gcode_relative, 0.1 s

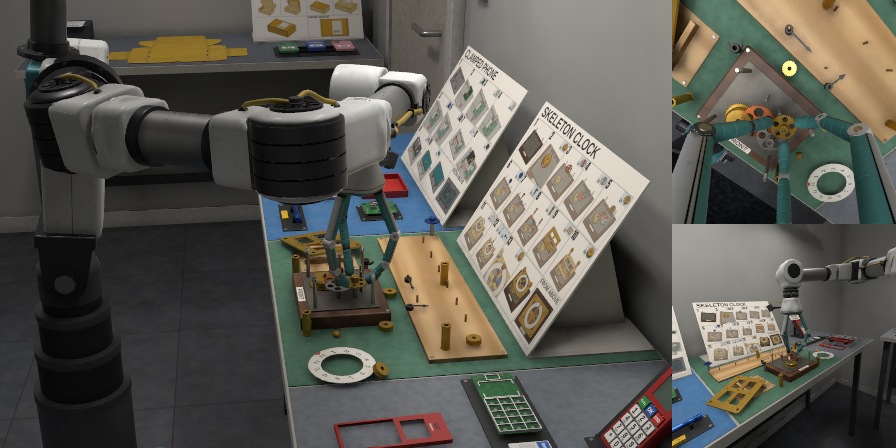R 449 -163 66, -1 0 -100, 14 -99 0, 32, tips 0 -23 200, 20 11 199, -19 11 199. Camera 178 -1413 683, 17 91 -38, 98 -19 -1

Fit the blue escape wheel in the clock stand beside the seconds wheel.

G91 G1 X0.0 Y0.0 Z0.0 A0.0 B0.0 C0.0 S37.8
